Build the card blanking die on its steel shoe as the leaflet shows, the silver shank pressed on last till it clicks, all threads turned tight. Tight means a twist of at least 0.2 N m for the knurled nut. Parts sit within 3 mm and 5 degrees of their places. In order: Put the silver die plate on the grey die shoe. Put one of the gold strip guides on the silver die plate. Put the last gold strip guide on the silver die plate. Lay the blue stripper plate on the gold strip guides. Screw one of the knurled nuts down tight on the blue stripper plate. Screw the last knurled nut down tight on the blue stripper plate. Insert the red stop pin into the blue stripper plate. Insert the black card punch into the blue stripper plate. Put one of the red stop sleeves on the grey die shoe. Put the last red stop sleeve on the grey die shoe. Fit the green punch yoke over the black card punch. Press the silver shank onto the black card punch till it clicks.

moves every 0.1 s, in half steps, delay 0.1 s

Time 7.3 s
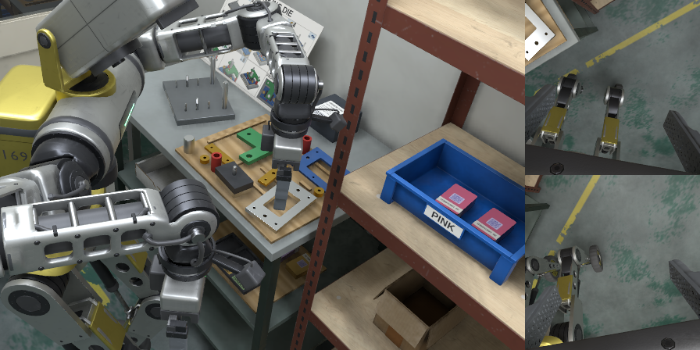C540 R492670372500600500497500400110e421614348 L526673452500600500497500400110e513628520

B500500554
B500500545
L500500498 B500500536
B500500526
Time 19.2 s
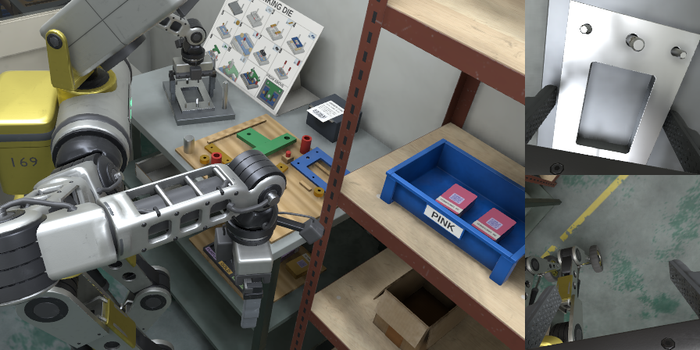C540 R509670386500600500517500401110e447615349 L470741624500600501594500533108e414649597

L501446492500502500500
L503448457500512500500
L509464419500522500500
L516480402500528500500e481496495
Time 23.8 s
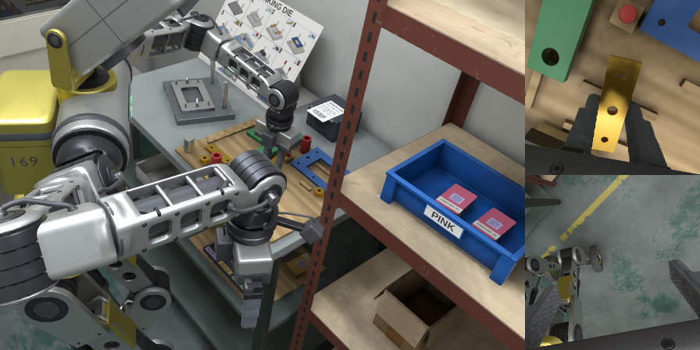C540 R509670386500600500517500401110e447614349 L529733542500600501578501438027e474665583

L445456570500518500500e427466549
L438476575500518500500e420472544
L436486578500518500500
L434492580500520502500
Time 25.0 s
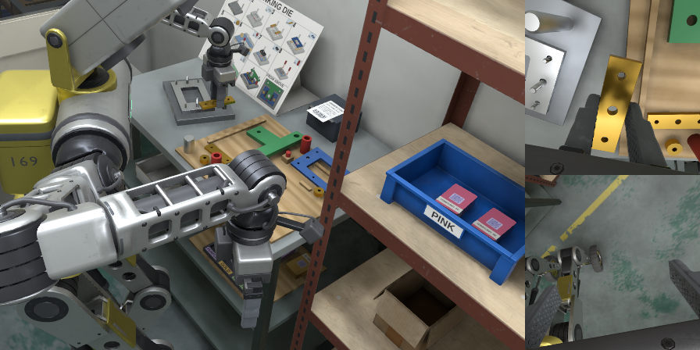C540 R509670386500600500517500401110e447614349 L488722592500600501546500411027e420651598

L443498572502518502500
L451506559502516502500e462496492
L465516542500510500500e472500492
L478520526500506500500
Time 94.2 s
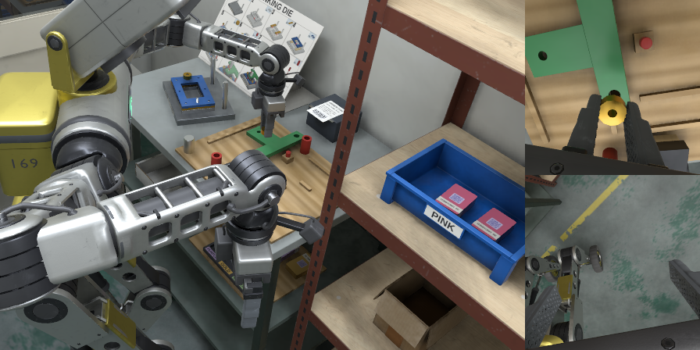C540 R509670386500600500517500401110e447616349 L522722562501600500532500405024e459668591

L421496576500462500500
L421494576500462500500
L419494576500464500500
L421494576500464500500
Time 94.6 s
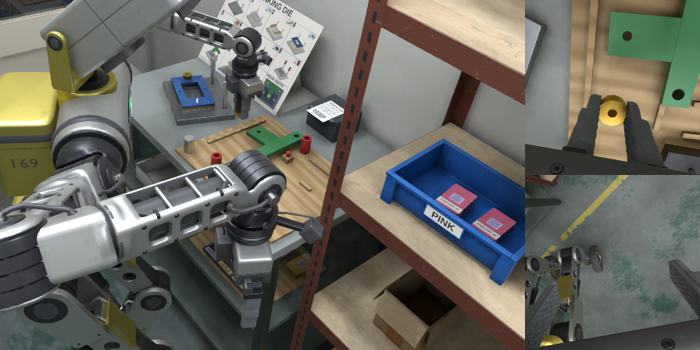C540 R509670386500600500517500401110e447616349 L505721579500600501558500418024e438661598

L421496576500462500500
L423496576500462500500
L425496573500464502500
L428498569500466502500e439464488
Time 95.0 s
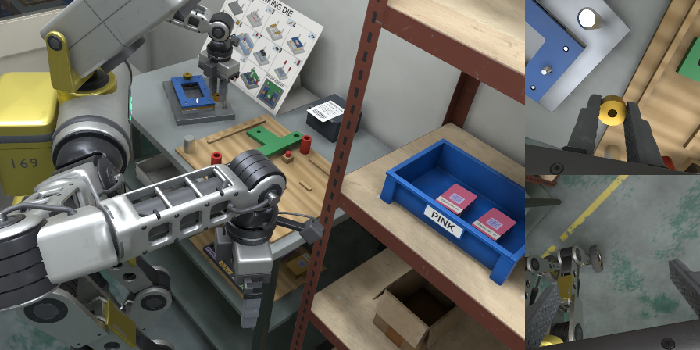C540 R509670386500600500517500401110e447616349 L488720595500600501578500438024e419650598

L439506559500472500500
L453516546500478500500
L468524530500486502500
L488524512500494500500
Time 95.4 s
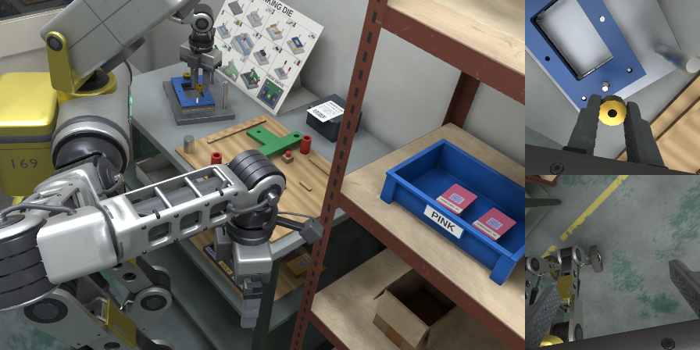C540 R509670386500600500517500401110e447616349 L476723607500600500589500454024e409644596

L498520502
hold
hold
hold
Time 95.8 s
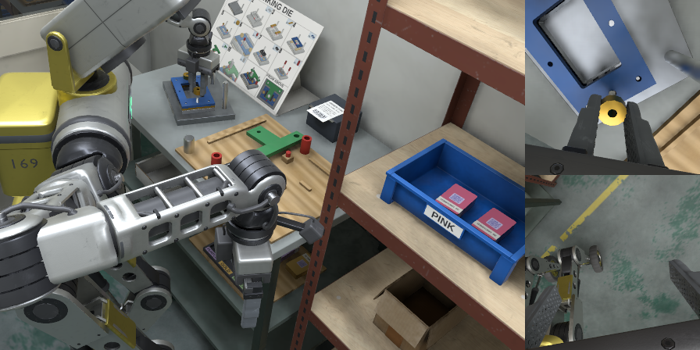C540 R509670386500600500517500401110e447616349 L475726608500600500590500456024e409644596

L500506500
L500516500
L500518500
L500514500
L500512500
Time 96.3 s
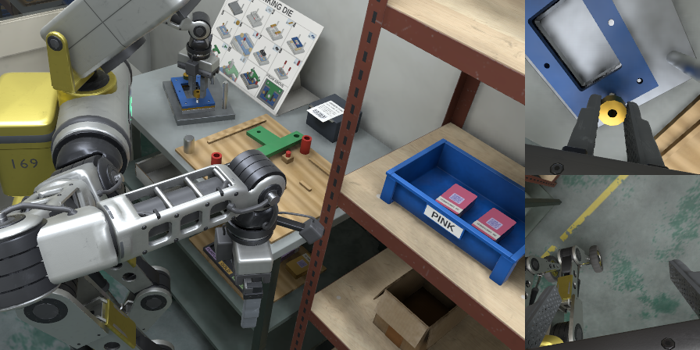C540 R509670386500600500517500401110e447616349 L475729608500600500590500455024e410644596

L500512500
L500512500
L500512500
L500508500
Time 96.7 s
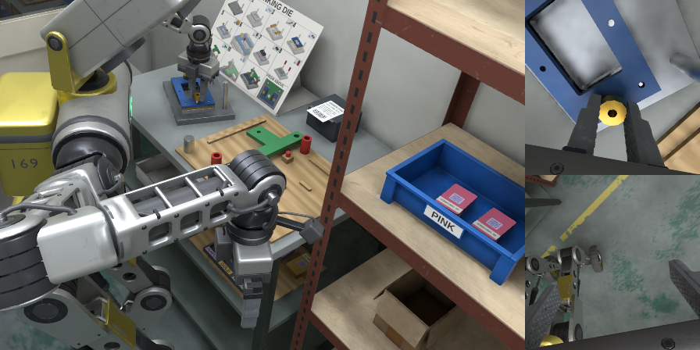C540 R509670386500600500517500401110e447616349 L475731608500600500590500455024e411645596

hold
hold
L502504500500542500500
L502504500500586500500
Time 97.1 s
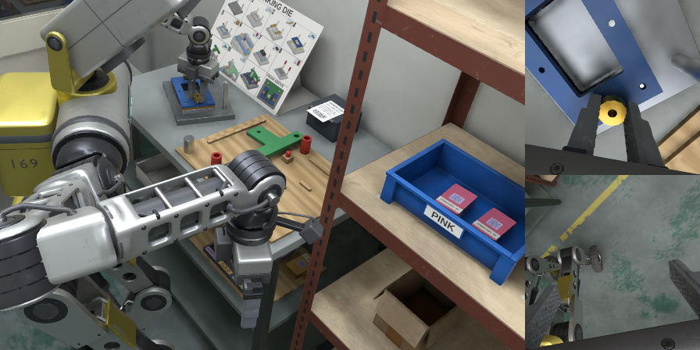C540 R509670386500600500517500401110e447616349 L475732608500600500584500445024e411645597

L502504500500604500500
L502504500500604500500
L502504500500604500500
L502504500500606500500
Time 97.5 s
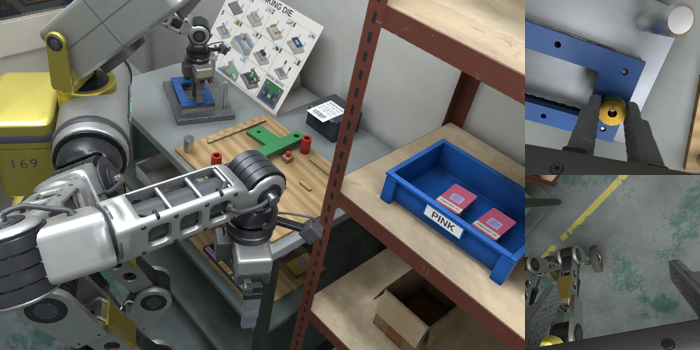C540 R509670386500600500517500401110e447616349 L475732608500600500532500405024e411645597

L502504500500606500500
L502502500500604500500
L502502500500604500500
L502502500500606500500e496510501
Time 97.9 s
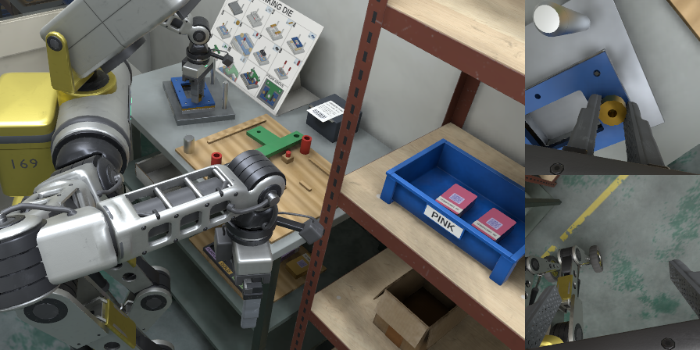C540 R509670386500600500517500401110e447616349 L475732608500600500456500410024e412644597

L502502500500606500500
L502502500500606500500
L502502500500604500500
L502502500500604500500
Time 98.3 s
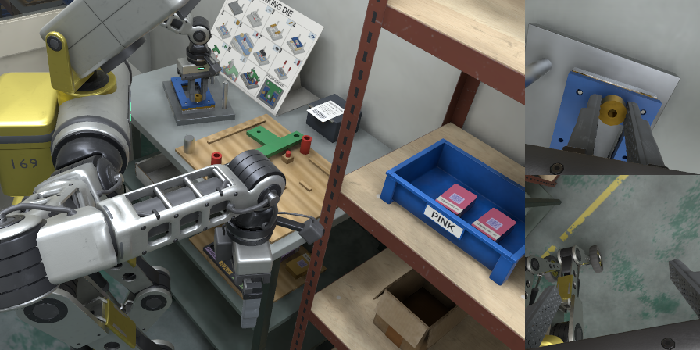C540 R509670386500600500517500401110e447616349 L475732608500600500406500467024e411646597

L502502500500606500500
L502502500500606500500
L502502502500606500500
L502502502500604500500
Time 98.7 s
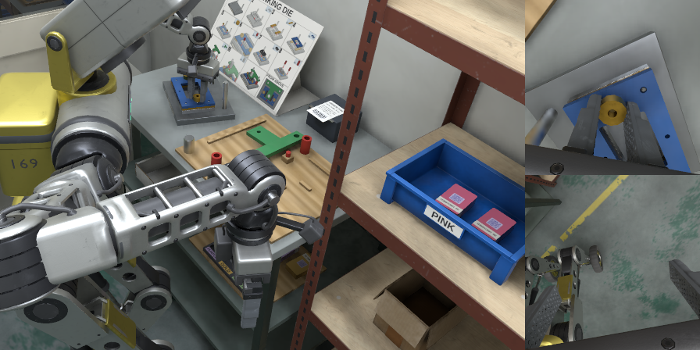C540 R509670386500600500517500401110e447616349 L475732608500600500409500542024e411645597

L502502500500604500500
L502502500500598500500
L502502500500562500500
L502502500500524500500
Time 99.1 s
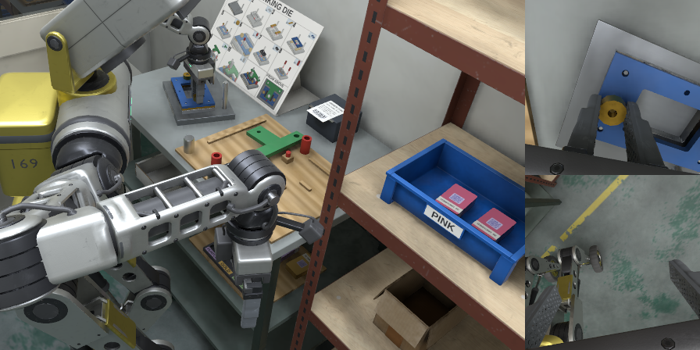C540 R509670386500600500517500401110e447616349 L475732608500600500459500591024e411645597

hold
hold
L502502500500498500511
L502502500500490500500
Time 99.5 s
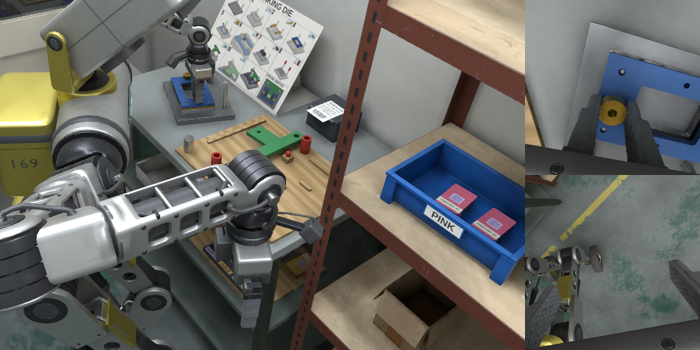C540 R509670386500600500517500401110e447616349 L475732608500600500463500593024e411645597

L502502500500452500500
L500500500502414500500
L500500500500396500500
L500498502500392500500
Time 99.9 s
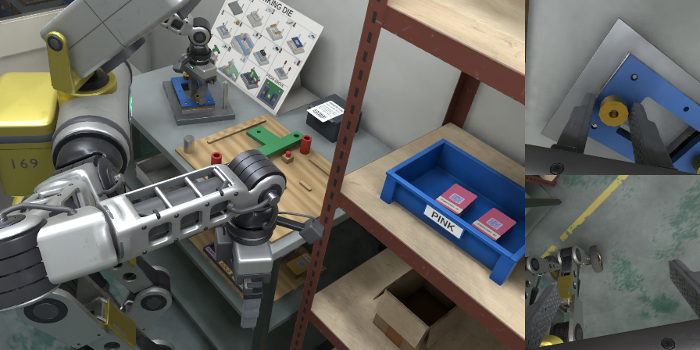C540 R509670386500600500517500401110e447616349 L475732608500600500427500569035e412645597

L500498502500390500500
L500500500500390500500e498506500
L500502500500392500500
L502500500500392500500
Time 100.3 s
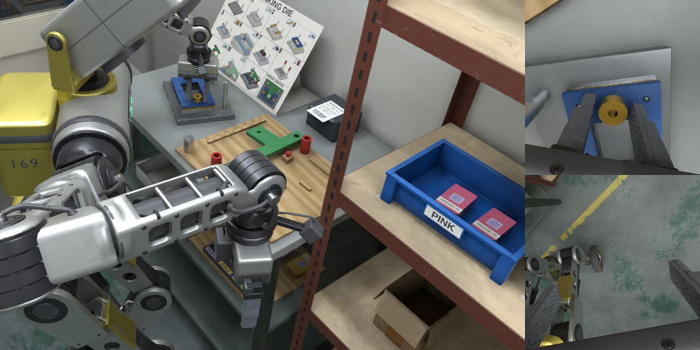C540 R509670386500600500517500401110e447616349 L475732608500600500400500493035e412645597

L500500500500392500500
L500500500500392500500
L500500500500390500500
L500500500500390500500
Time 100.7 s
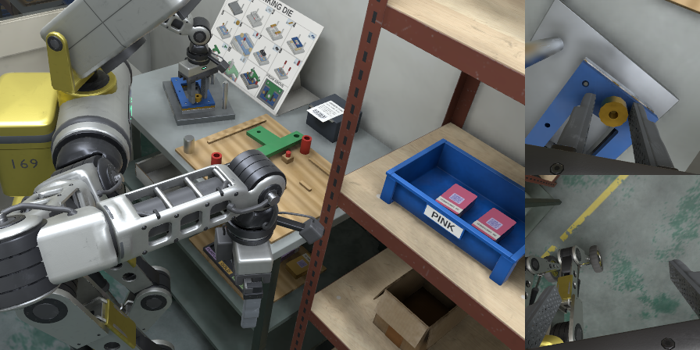C540 R509670386500600500517500401110e447616349 L475732608500600500436500423035e412645597

L500500500500392500500
L500500500500392500500
L500500500500392500500
L500500500500392500500
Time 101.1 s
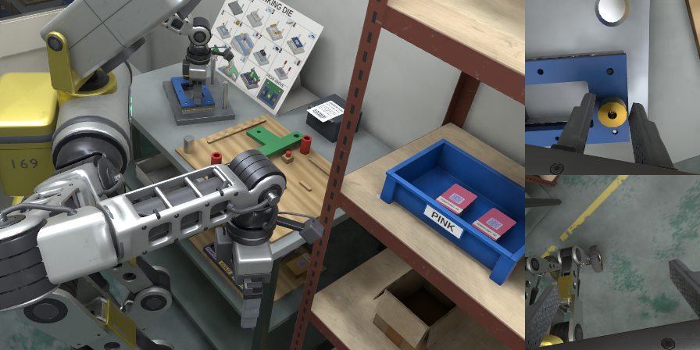C540 R509670386500600500517500401110e447616349 L475732608500600500512500401035e412645597

L500500500500392500500e498504500
L500500500500390500500
L500500500500390500500
L500500498500392500500
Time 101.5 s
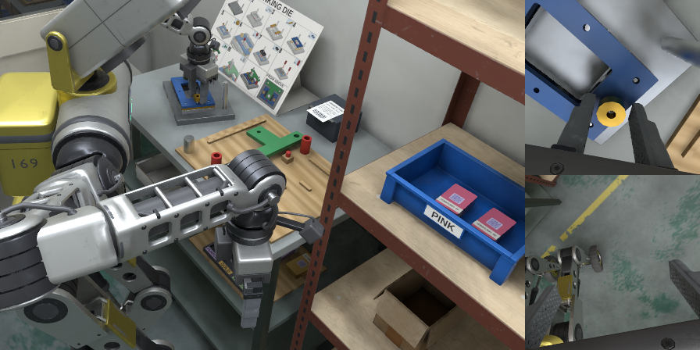C540 R509670386500600500517500401110e447616349 L475732608500600500581500441035e412645597

L500500498500392500500
L500500500500392500500
L500500502500392500500
L500500500500392500500
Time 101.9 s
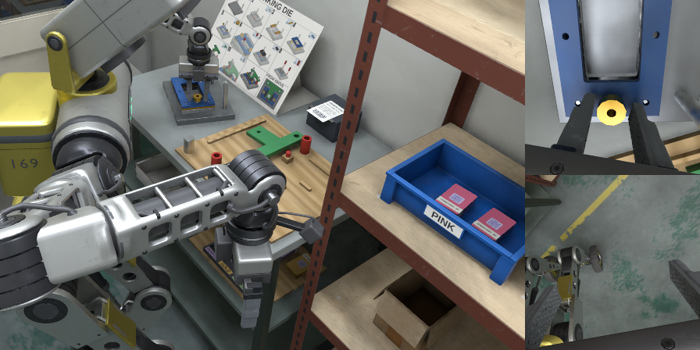C540 R509670386500600500517500401110e447616349 L475732608500600500598500518035e412645597

L500500500500390500500e498504500
L500500500500390500500
L500500500502392500500
L500500500502400500500
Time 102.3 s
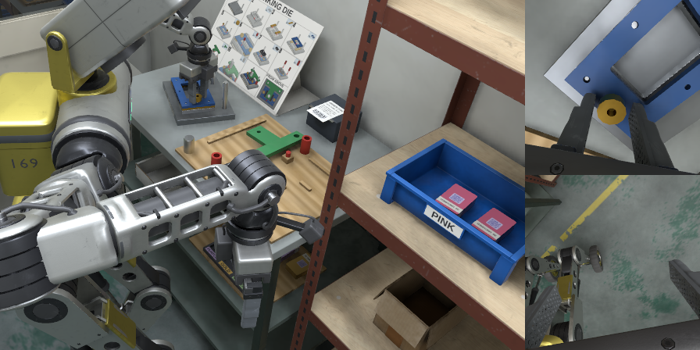C540 R509670386500600500517500401110e447616349 L475732608500600500554500584035e412645597

L500500500500436500500
L500500500500474500465
hold
L500500500500506500500
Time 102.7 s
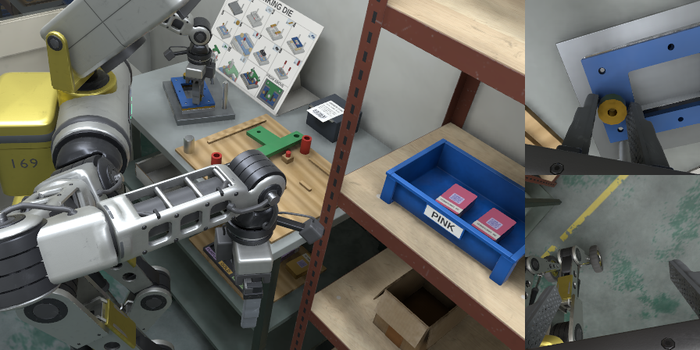C540 R509670386500600500517500401110e447616349 L475732608500600500517500598026e412645597

L500500500500544500500
L500500500500586500500
L500500500500606500500
L500500500500610500500
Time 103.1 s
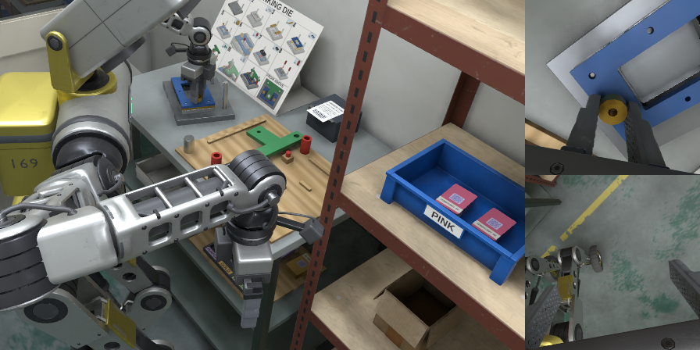C540 R509670386500600500517500401110e447616349 L475732608500600500557500582026e412645597

L500500502500610500500
L500500502500608500500e498508500
L500500502500608500500
L500500502500610500500
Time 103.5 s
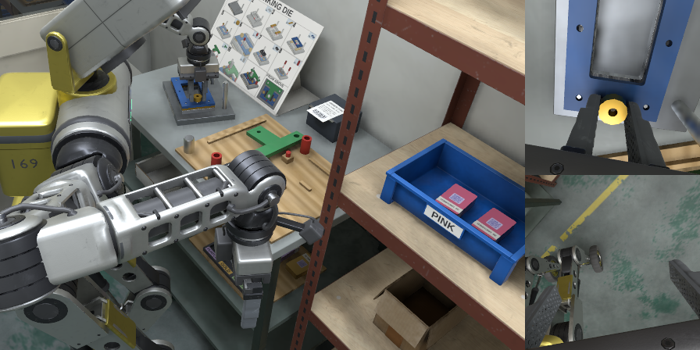C540 R509670386500600500517500401110e447616349 L475732608500600500599500515026e411645597

L502500502500610500500
L502500502500610500500
L502500502500610500500
L502500502500610500500
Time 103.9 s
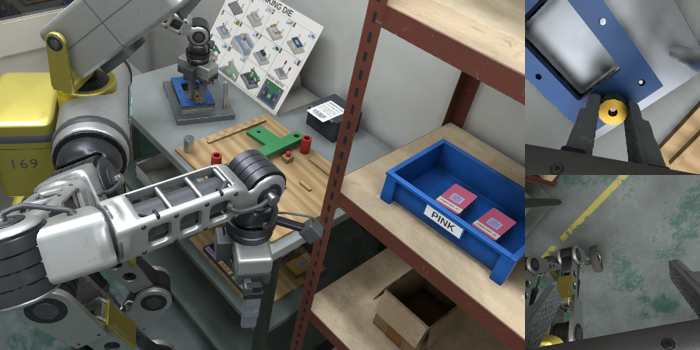C540 R509670386500600500517500401110e447616349 L475732608500600500578500438026e411645596

L504500501500610500500
L504500501500608500500
L504500501500608500500
L504500501502610500500
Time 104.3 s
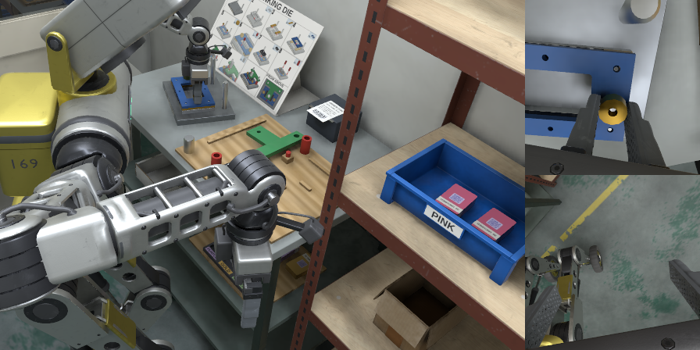C540 R509670386500600500517500401110e447616349 L474732608500600500508500400026e412645597

L504498499500610500500
L504498499500610500500
L504498499500610498500e498506500
L504498499500610498500
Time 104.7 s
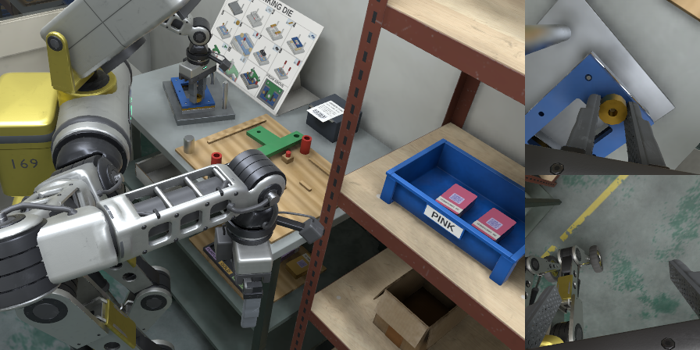C540 R509670386500600500517500401110e447616349 L475733608499600500433500426026e412645597

L504498497500610500500
L504498497500610500500
L504498497498610500500
L502498498498610500500
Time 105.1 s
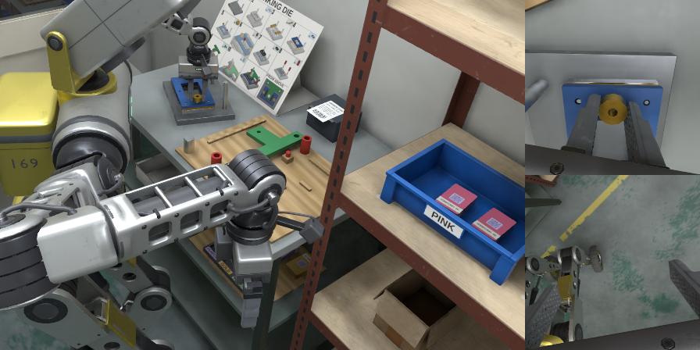C540 R509670386500600500517500401110e447616349 L475733608500600501400500499026e412645597

L502498498500610500500
L502498498500610500500
L502498498498610500500
L500498498498602500500
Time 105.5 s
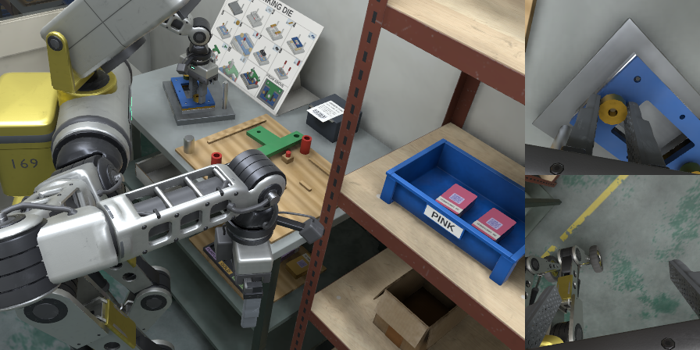C540 R509670386500600500517500401110e447616349 L475733608500600501431500573026e412645597

L500498498500564500500
hold
L500498498500504500500
hold
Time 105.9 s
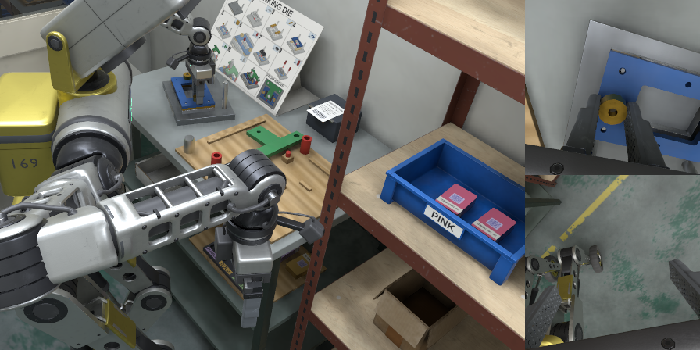C540 R509670386500600500517500401110e447616349 L475733608500600500464500593026e412645597

hold
L500498498500496500510
L500498498500488500500
L500498500500452500500
L498500502500414500500e498506500
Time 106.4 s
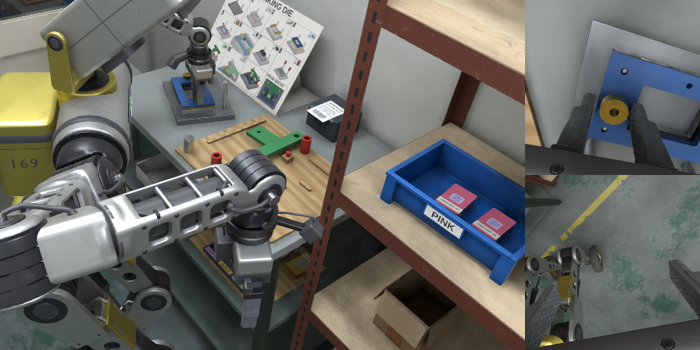C540 R509670386500600500517500401110e447616349 L475732608500600500456500590036e412645597

L498500502500396500500
L500500500500394500500
L500500500500394500500
L502500500500394500500
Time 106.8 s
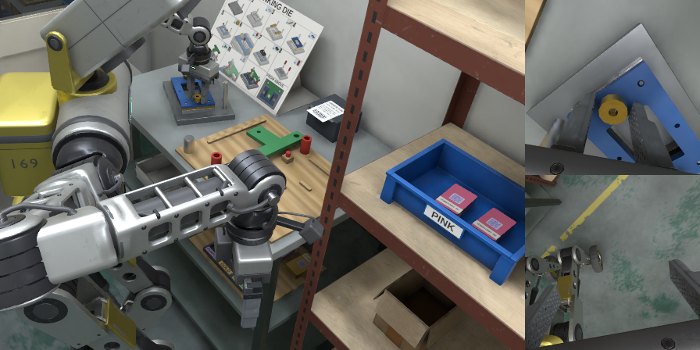C540 R509670386500600500517500401110e447616349 L475732608500600500406500535036e412645597

L500500500500394500500
L500500500500394500500
L500500500500392500500
L500500500500392500500
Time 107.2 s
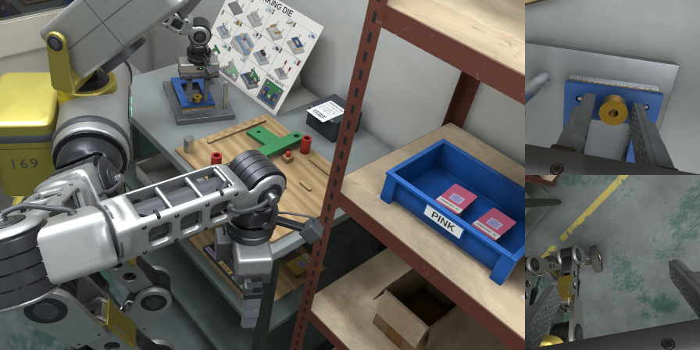C540 R509670386500600500517500401110e447616349 L475732608500600500406500467036e412645597

L500500500500394500500
L500500500500394500500e498506500
L500500500500394500500
L500500500500394500500
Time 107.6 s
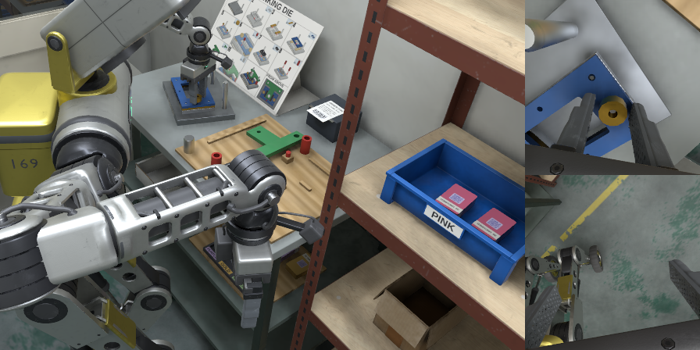C540 R509670386500600500517500401110e447616349 L475732608500600500458500409036e412645597

L500500500500394500500
L500500500500394500500
L500500500500392500500
L500500500500392500500
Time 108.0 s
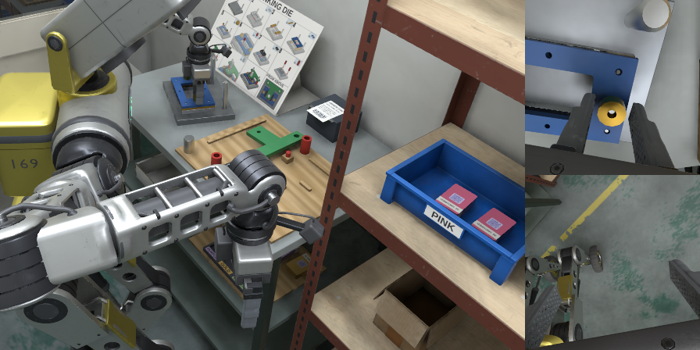C540 R509670386500600500517500401110e447616349 L475732608500600500536500407036e412645597

L500500500500394500500
L500500500500394500500
L500500500500394500500
L500500500500394500500
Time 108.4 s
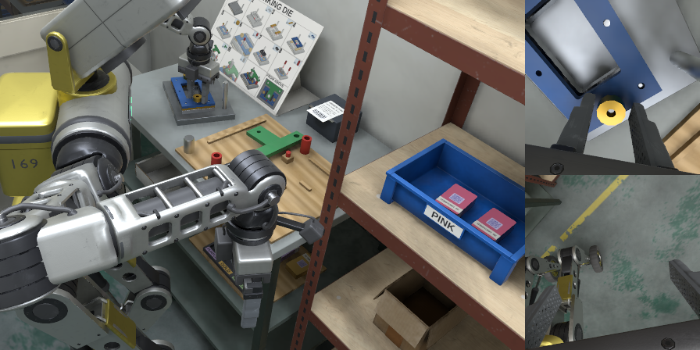C540 R509670386500600500517500401110e447616349 L475732608500600500595500470036e412645597

L500500500500394500500e498506500
L500500500500392500500
L500500500500392500500
L500500500500400500500
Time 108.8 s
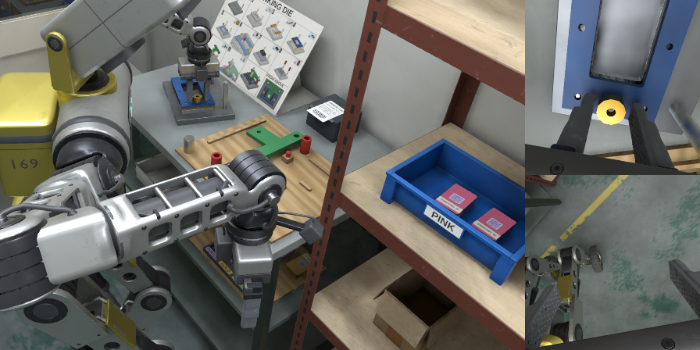C540 R509670386500600500517500401110e447616349 L475732608500600500592500539036e412645597

L500500500502438500500
L500500500500476500464
L500500500500494500500
L500500500500506500500
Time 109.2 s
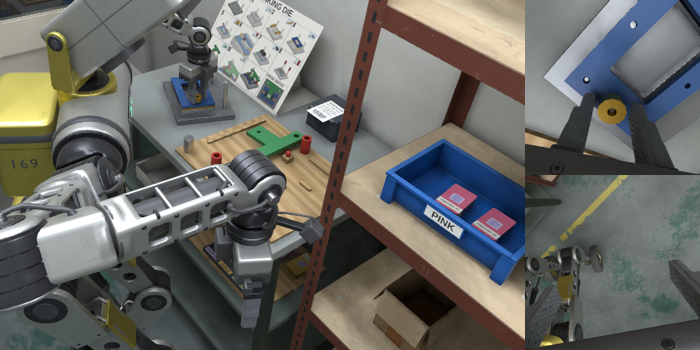C540 R509670386500600500517500401110e447616349 L475732608500600500563500577025e412645597

L500500500500544500500
L500500500500584500500
L500500502500604500500
L502500502500608500500
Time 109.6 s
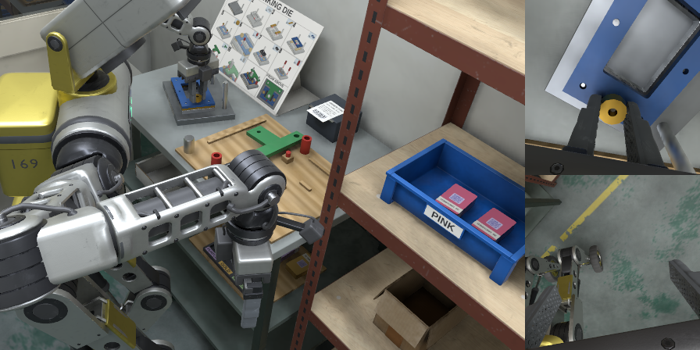C540 R509670386500600500517500401110e447616349 L475732608500600500584500554024e412645597

L502500502500608500500
L502500502500608500500
L502500502500608500500
L502500502500606500500e498506500
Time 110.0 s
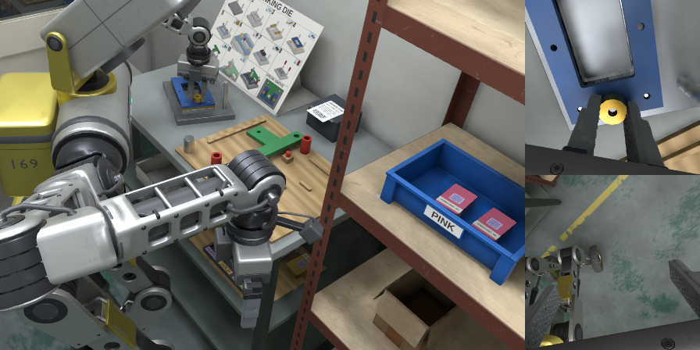C540 R509670386500600500517500401110e447616349 L475732608500600500597500477024e412645597

L502500502500606500500
L502500502500608500500
L502500502500608500500
L504500501500608500500
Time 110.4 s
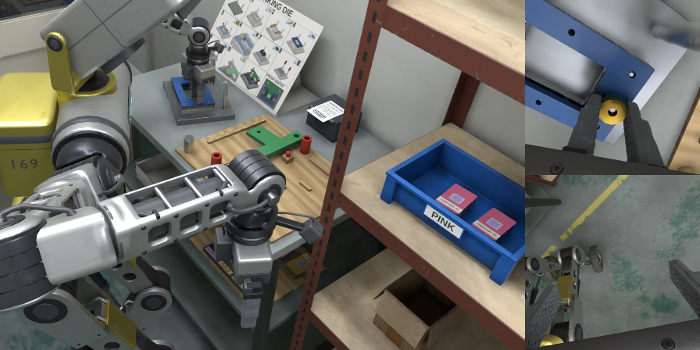C540 R509670386500600500517500401110e447616349 L475732608500600500551500414024e411645597

L504500499500608500500
L504500499500608500500
L504500499500608500500
L504498499500608500500
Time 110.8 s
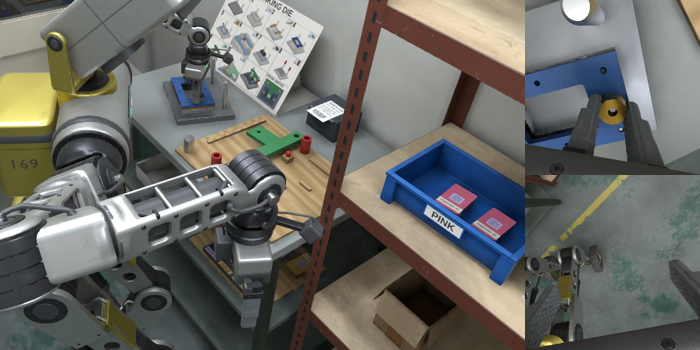C540 R509670386500600500517500401110e447616349 L475732608500600500464500407024e412645597

L504498499500608500500
L504498499500608500500
L504498499500608500500e496508501
L502498498500608500500
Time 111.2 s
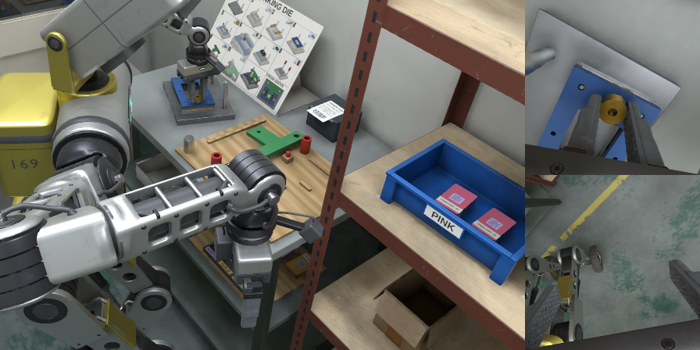C540 R509670386500600500517500401110e447616349 L475733608500600500412500453024e412644597

L502498498500608500500
L502498498500608500500
L502498498500608500500
L502498498500608500500
